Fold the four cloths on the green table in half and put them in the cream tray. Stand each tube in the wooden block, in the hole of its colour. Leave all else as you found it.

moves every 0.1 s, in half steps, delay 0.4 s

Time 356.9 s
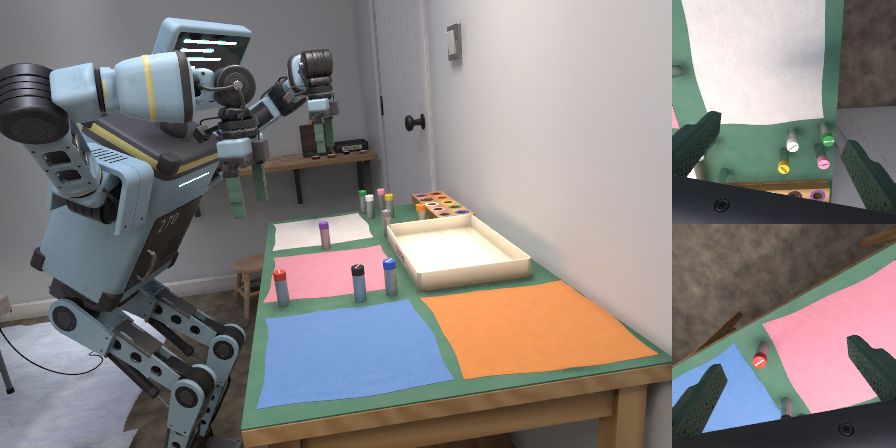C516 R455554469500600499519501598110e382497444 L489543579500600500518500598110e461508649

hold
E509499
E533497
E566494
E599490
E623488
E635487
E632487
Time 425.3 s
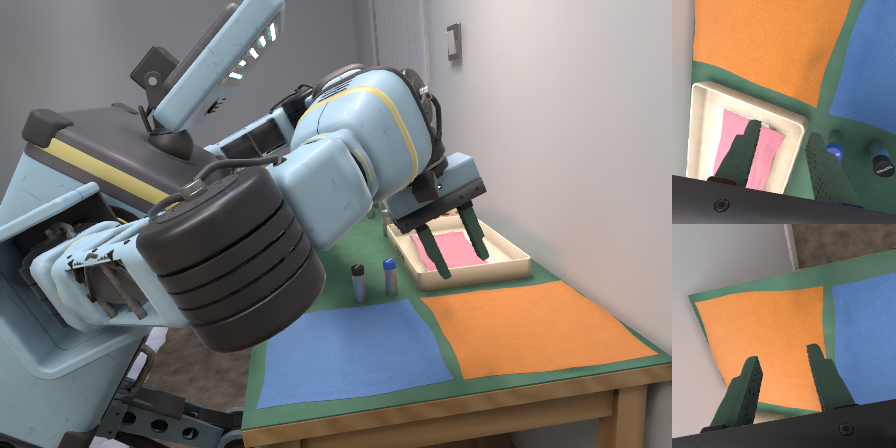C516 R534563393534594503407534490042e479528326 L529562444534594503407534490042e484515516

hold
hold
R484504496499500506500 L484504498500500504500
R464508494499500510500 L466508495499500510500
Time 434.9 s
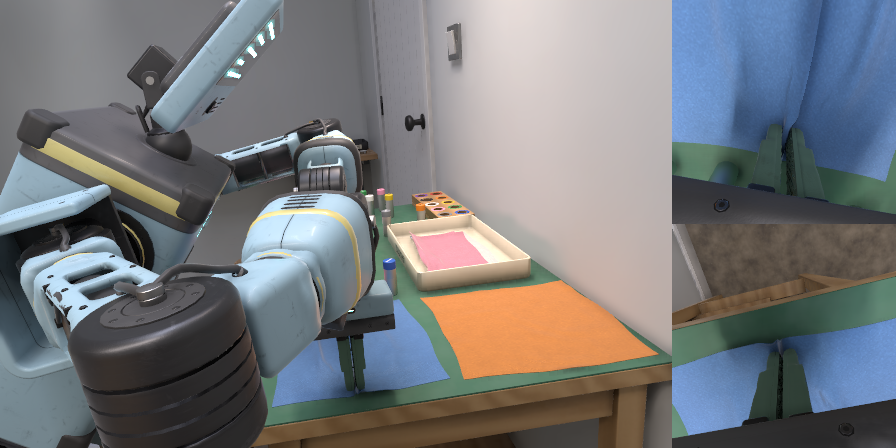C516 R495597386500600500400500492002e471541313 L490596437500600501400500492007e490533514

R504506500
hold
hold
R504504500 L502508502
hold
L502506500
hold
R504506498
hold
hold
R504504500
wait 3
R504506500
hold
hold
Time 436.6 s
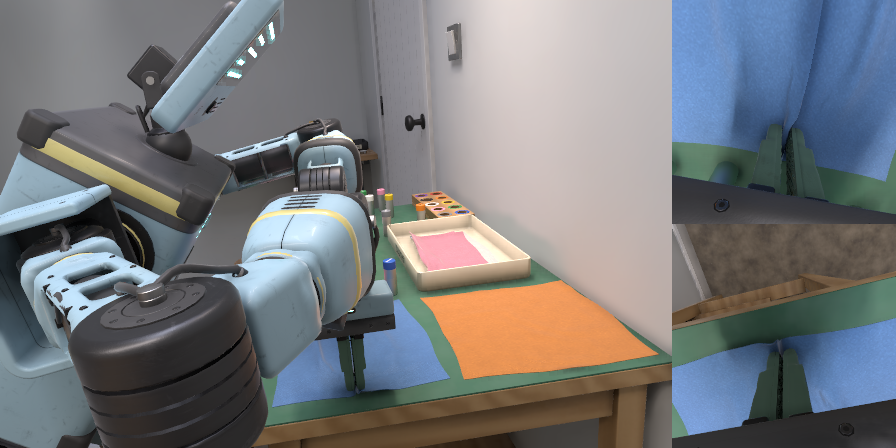C516 R495597386500600500400500492002e471541313 L490596437500600500400500492007e490533514

R504504500
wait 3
R504506500
hold
hold
R504504500
L502508502
hold
hold
R502500500500500500514
hold
R504496500500498498500
R504492500502498498508
R506490501
R508494499500500500508
R510496501
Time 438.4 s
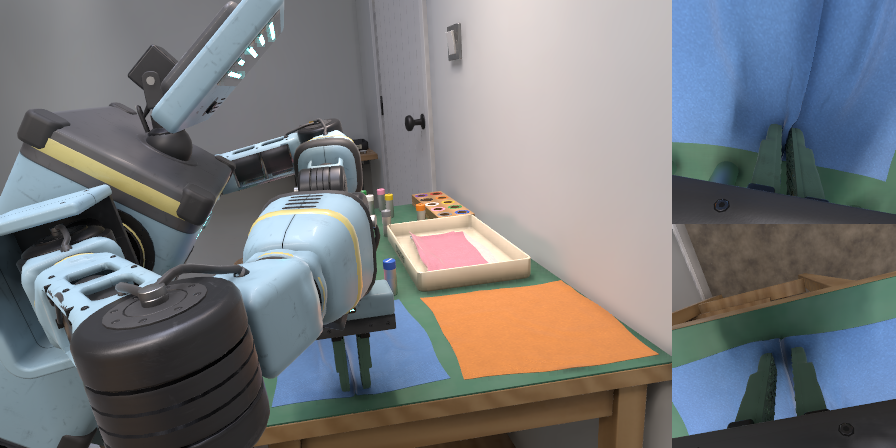C516 R495597386500600500400500492016e471541313 L490596437500600500400500492007e490533514

R512498501500500500504
R510502501
R506506501
R504508500
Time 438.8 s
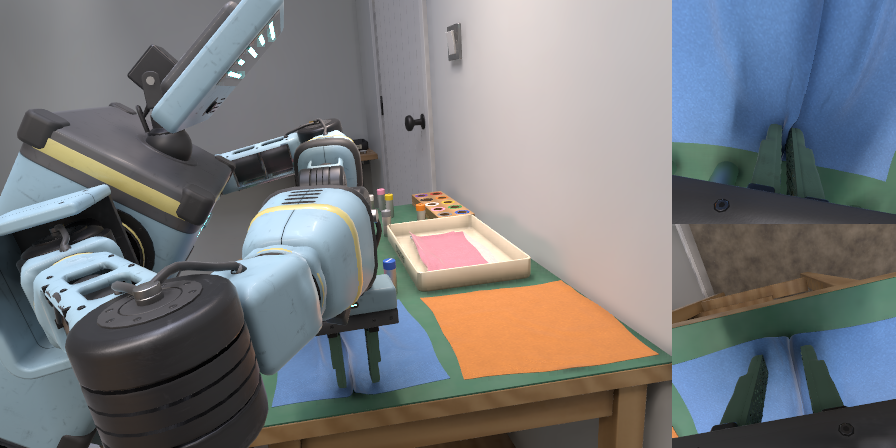C516 R497595386500600500400500491032e471541313 L490596437500600500400500492007e490533514

R502506500
R502504500
hold
hold
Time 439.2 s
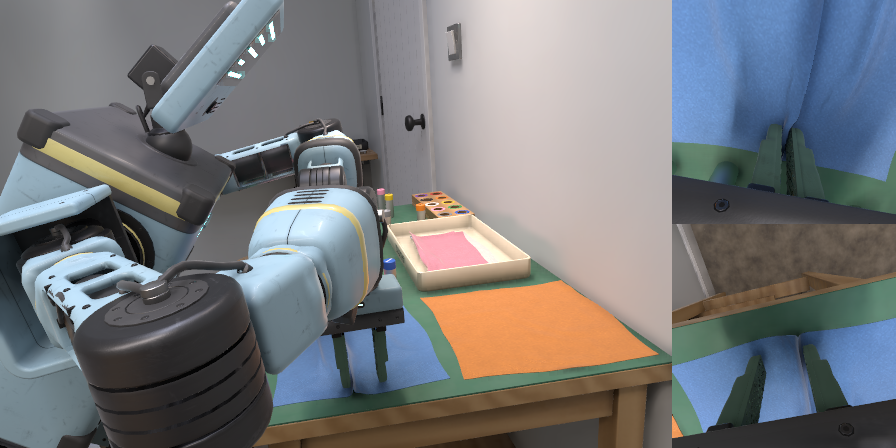C516 R498596386501600500400501491036e471541314 L490596437500600500400500492007e490533514

hold
R500502500
R500504500
R500508500
R500508500
R500508500
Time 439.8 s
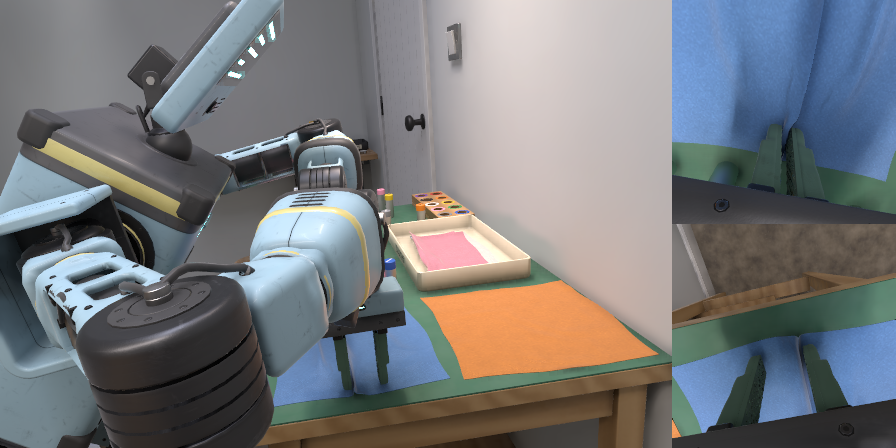C516 R498596386501600500400501491036e471541314 L490596437500600500400500492007e490533514

R500510500
hold
R500508500
hold
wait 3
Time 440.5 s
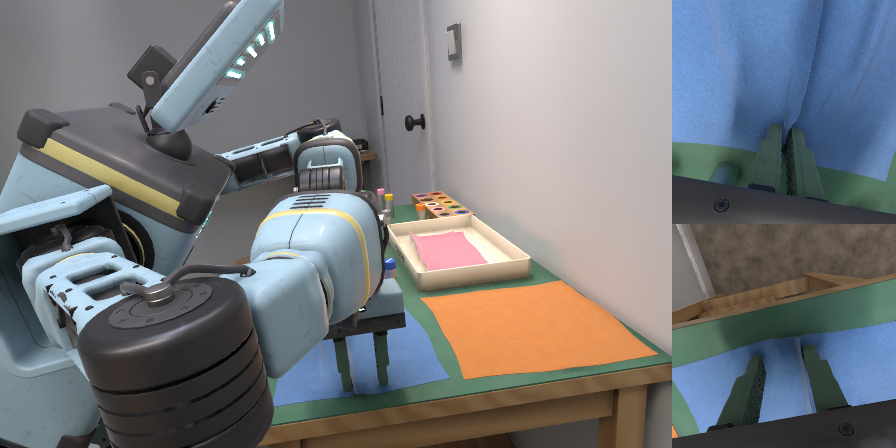C516 R498597386500600500400500491036e472541314 L490596437500600500400500492007e490533514

R500506500
hold
hold
hold
R500508500500500502500
hold
R500508500500500502500
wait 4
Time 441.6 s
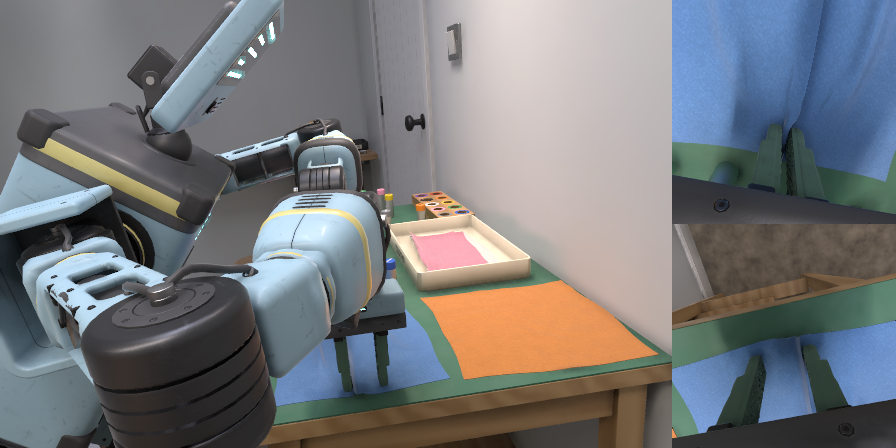C516 R498597386499600500400499491036e472541314 L490596437500600500400500492007e490533514

R500508500500500500494
R500506500
R500506500502500500497
hold
R502508500500500502494
hold
R502506500500500500500
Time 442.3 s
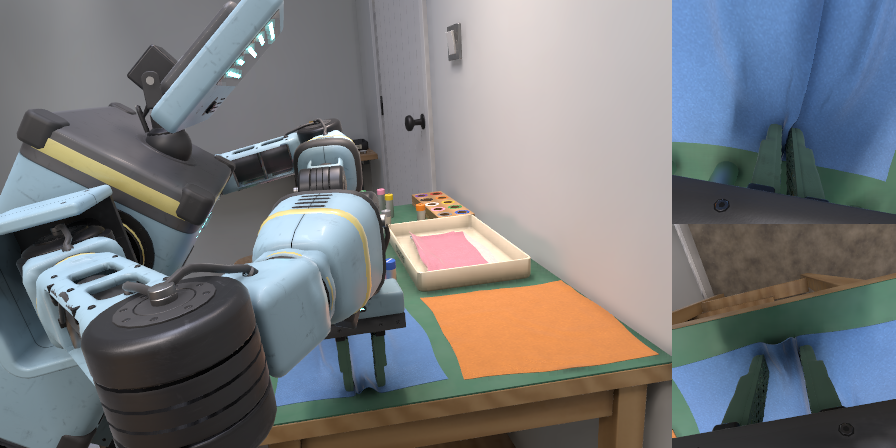C516 R498597386500600500400499491028e472541314 L490596437500600500400500492007e490533514

hold
R500508500500500500493
hold
R500506500500500502497
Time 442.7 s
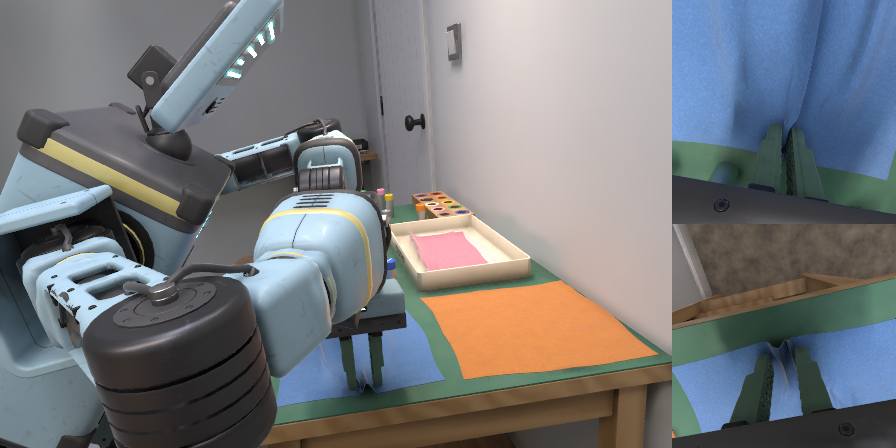C516 R498597386499600500400499491022e472541314 L490596437500600500400500492007e490533514

hold
R500508500502500500494
R500508500502500500494
hold
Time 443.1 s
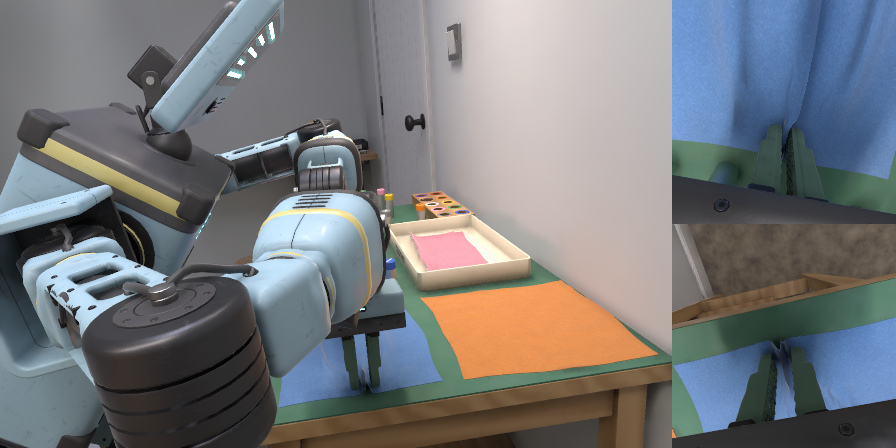C516 R498597386499600500400499491013e472541314 L490596437500600500400500492007e490533514

R500506500500500502495
hold
hold
R500508500
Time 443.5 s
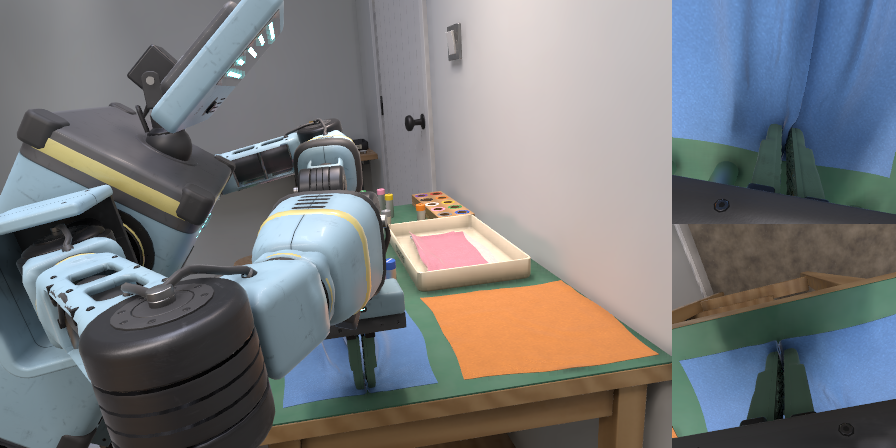C516 R498597386499600500400500491004e472542314 L490596437500600500400500492007e490533514

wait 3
R500506500
hold
R500506500500500500500
hold
hold
L502506502
R500504500 L502504502
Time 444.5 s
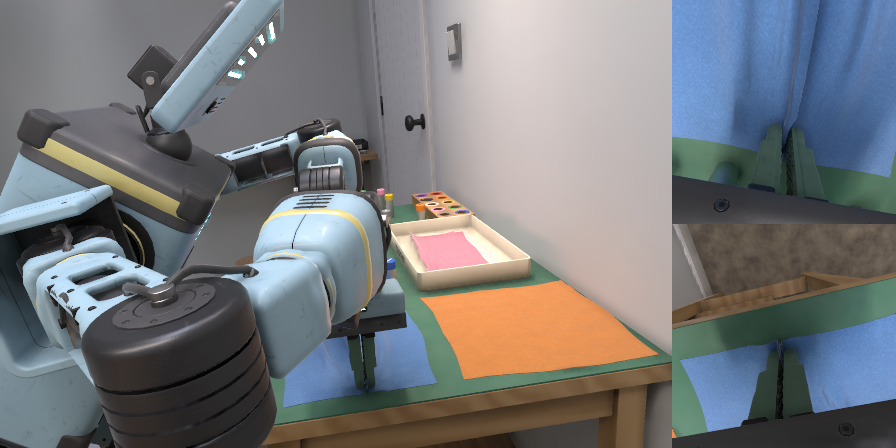C516 R498597386499600500400499491002e472542314 L490596437500600500400500492007e490533514

R500502500
L502502500
R500500500 L502500500
R500498498
L500498500
R500498500
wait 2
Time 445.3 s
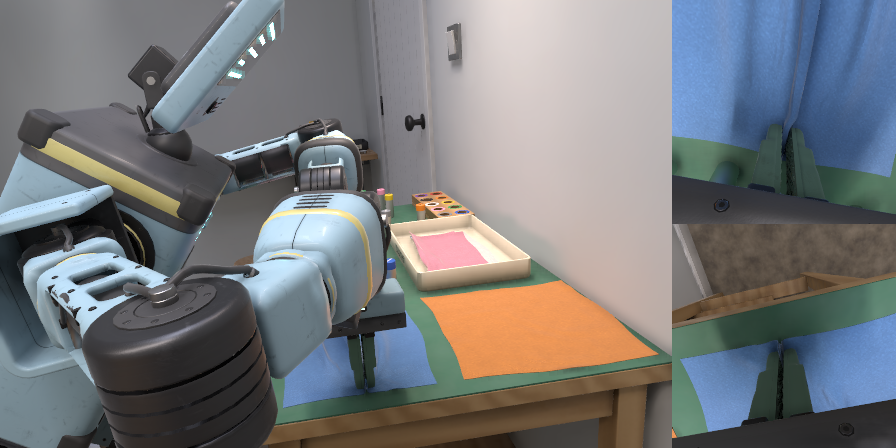C516 R498597386499600500400499491002e472542314 L490596437500600501400500492007e490533514

hold
R500492500 L500490500
R500482500 L500480502500498500500
R498470500500498500500 L500470502
R498462500 L500462500500496502500
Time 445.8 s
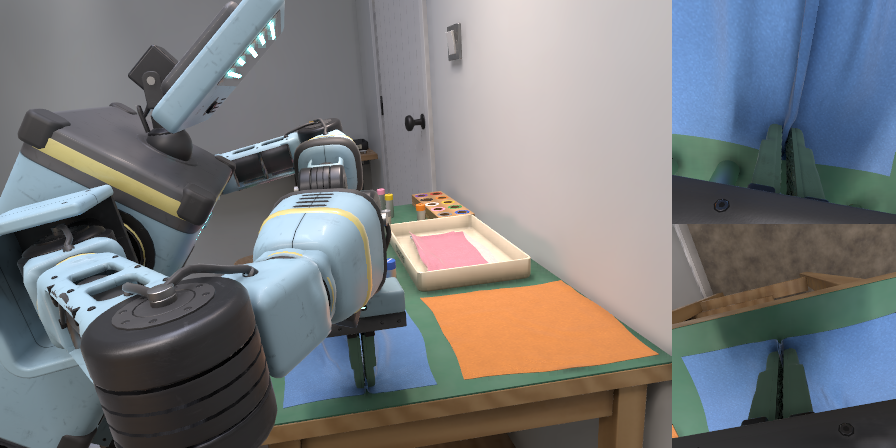C516 R498597386499600500400499491002e472541314 L490596437500600501400500492007e490533514

R498458500498496500500 L502458500
R500458500 L502458500498496500500
R500458500500498500500 L502458500
R500458500500498500500 L500458500500498500500
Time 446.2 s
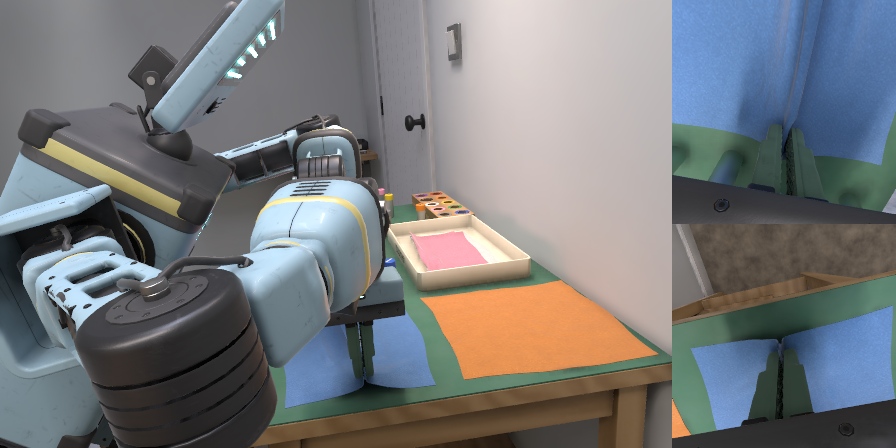C516 R498592386499600500401499490002e472540314 L490591437500600501400500491007e489531514

R500458500500498498500 L502458500500498500500
R502458500500498498500e498478502 L504458500500498500500
R502458500500498498500 L506458503500498498500
R504460500500498498500 L506458501
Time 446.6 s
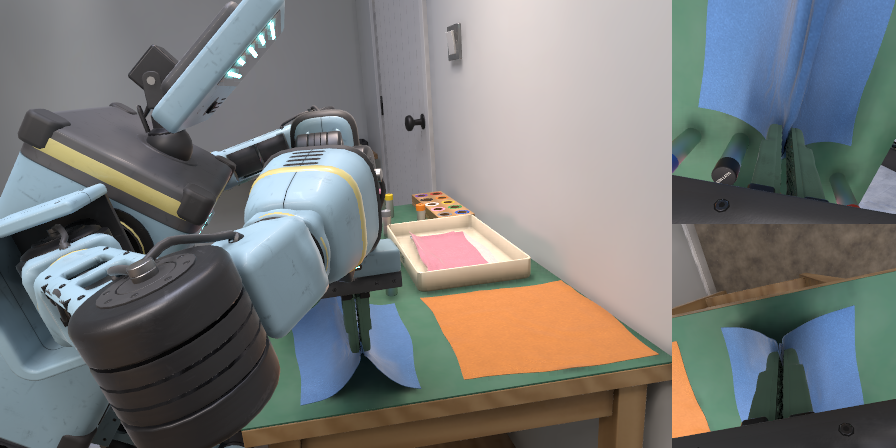C516 R498583386499600500401499488002e472537315 L491581437500600500401500488007e488527515

R506460501 L508458501500498496500
R506458501500500496500 L508460501
R508458501501500494500 L510458501500500496500
R510458501501500494500 L512458501501502494500
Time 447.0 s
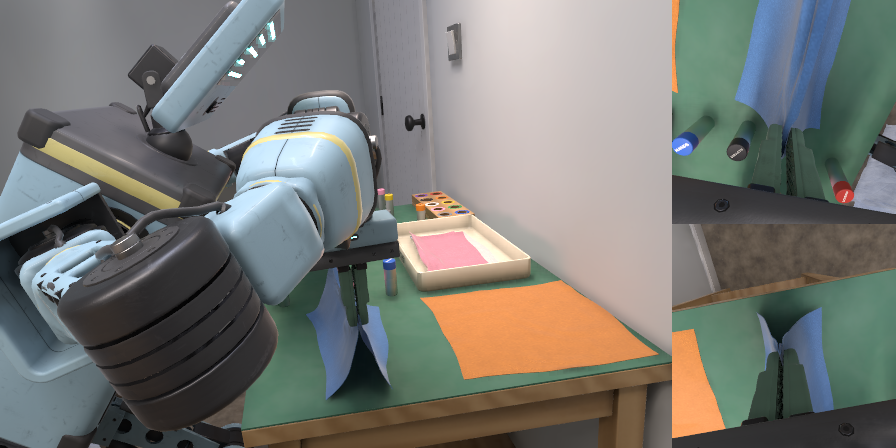C516 R499573386501600500401501487002e472533315 L491572437501600500401501487007e487522515

R510460501500500496500 L512458501503502494500
R510460501501502494500 L514460501503500494500e488472497
R510460501501502494500e497476506 L514460501501500494500
R510460501501500494500 L512460501501502494500
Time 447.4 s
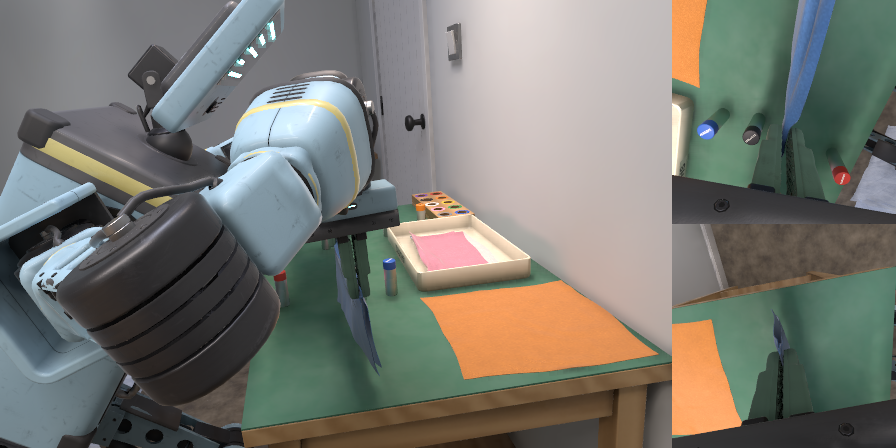C516 R500564387504600501401504487002e472530316 L493563438504600500401504486007e486518515

R512458501501500494500 L512460501500502496500
R510460501501502494500 L514460501500500496500
R508468501 L510466501500500496500
R506478501500500498500 L506478501500500496500
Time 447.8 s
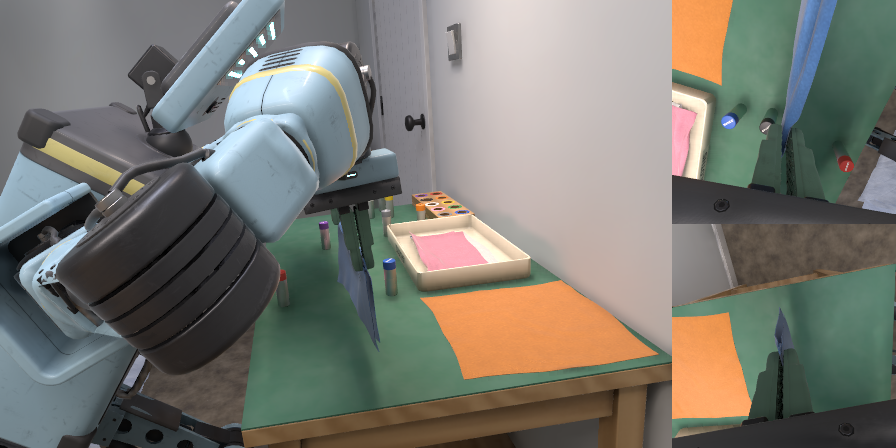C516 R502556387508600501401508488002e472526318 L496554438508600501401508487007e483512514

R504488500500500498500 L504488500
hold
hold
hold
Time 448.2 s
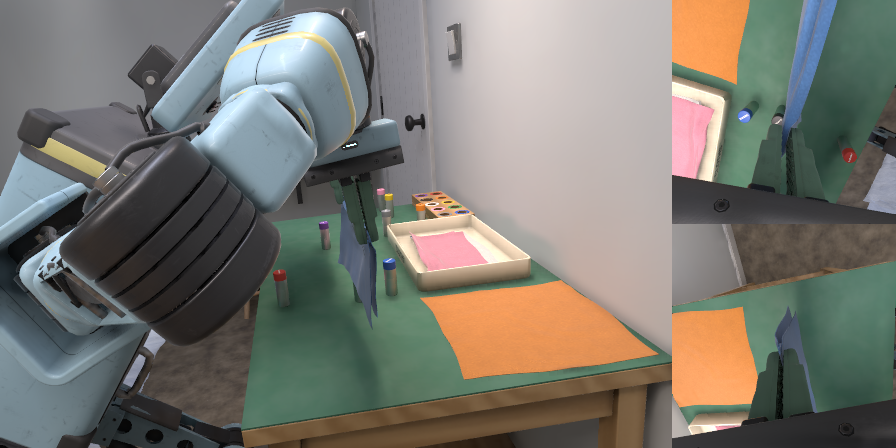C516 R505548387511599501401511488002e473522319 L498547438511599501401511488007e482508513

hold
hold
hold
hold
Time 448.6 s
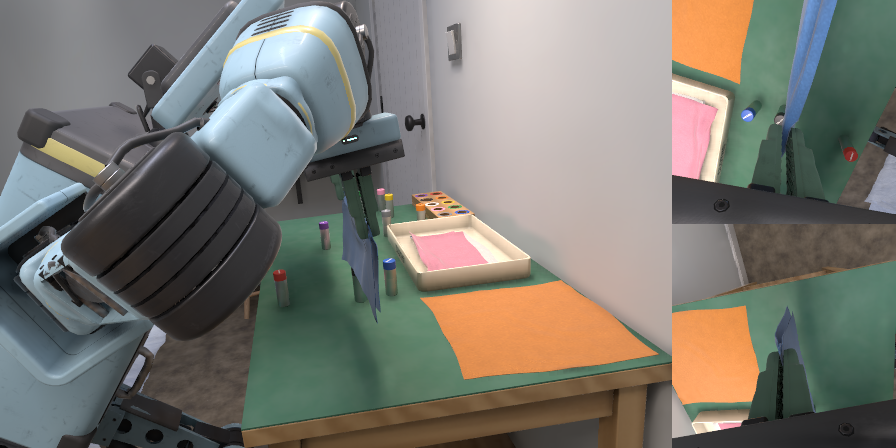C516 R505547387512599501401512489002e473522320 L499546438512599501401512488007e481507513

hold
hold
B504500500
B516500500
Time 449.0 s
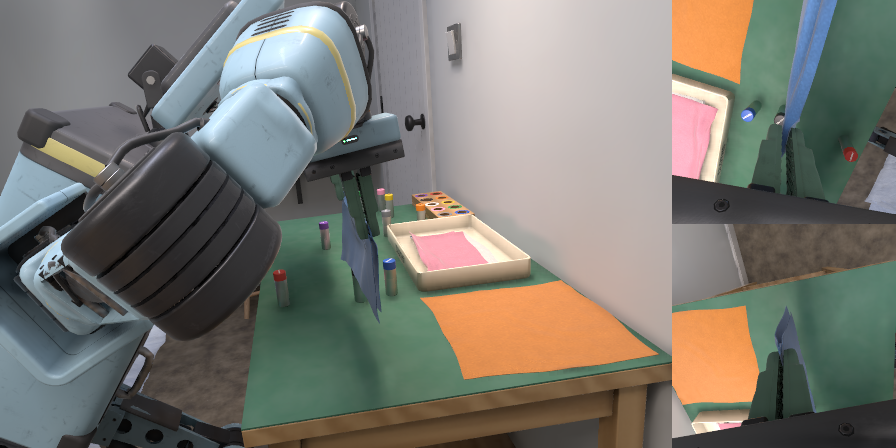C516 R505547387512599501401512489002e473522320 L499546438512599501401512488007e481507513

B531500500
B539500500
B536500500
B523500500
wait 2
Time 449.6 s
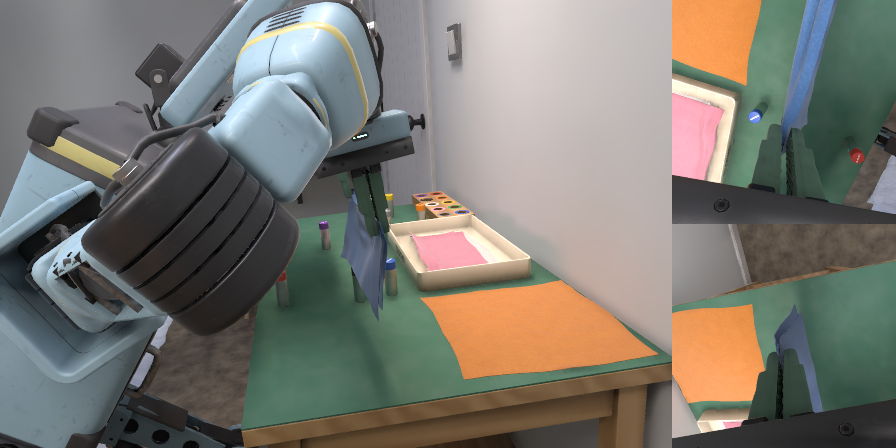C516 R510547388512599501401512489002e479522320 L504545439512599501402512488007e487507513

hold
hold
hold
hold
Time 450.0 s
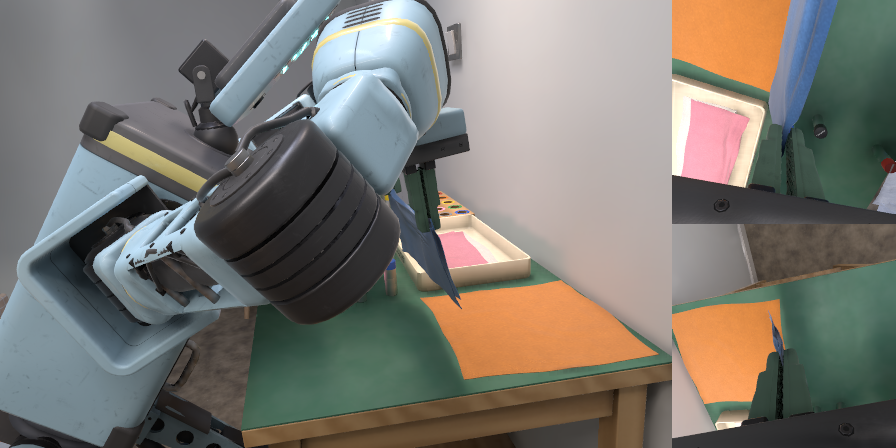C516 R523548389511599501401511489002e490522321 L517546440511599501401511488007e498508514

hold
hold
hold
R514500503500500496500 L514500503500500496500
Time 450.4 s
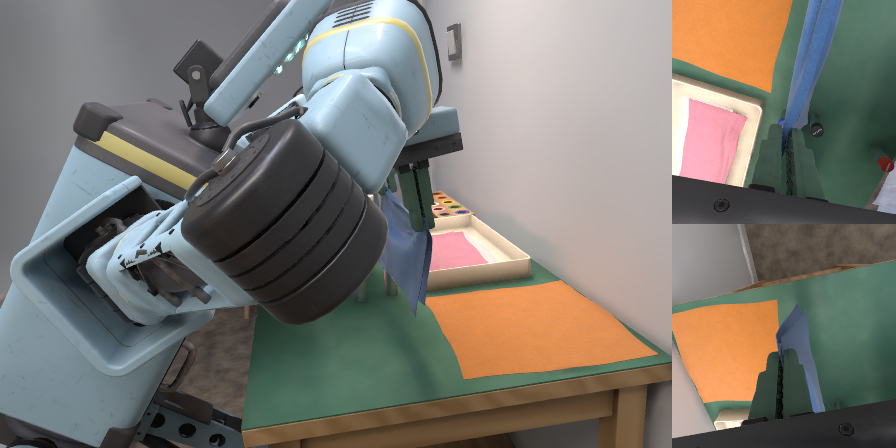C516 R521547389512599501401512489002e489522321 L515546440512599501401512488007e498507514

R527498509501500492500 L529498509501500494500
R545496515501500490500 L549498515501502490500
R558496518501502486500 L560498518501502486500
R562496520502502484500 L564498521504502484500
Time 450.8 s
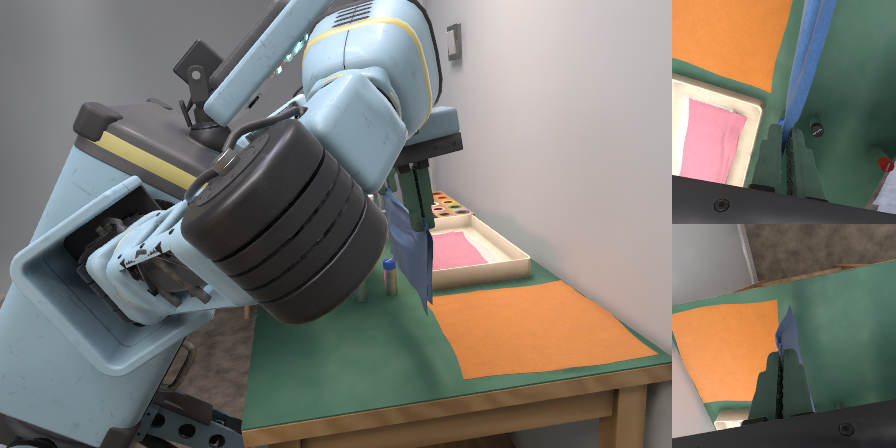C516 R521547389512599501401512489002e489522321 L515546440512599501401512488007e498507514

R560496526502500484500 L562496524504502484500
R555498534501500486500e521492526 L557498534501502486500
R550498543501502486500e523490530 L552498543501502488500
R541498554501502488500e526486539 L543500555501502490500
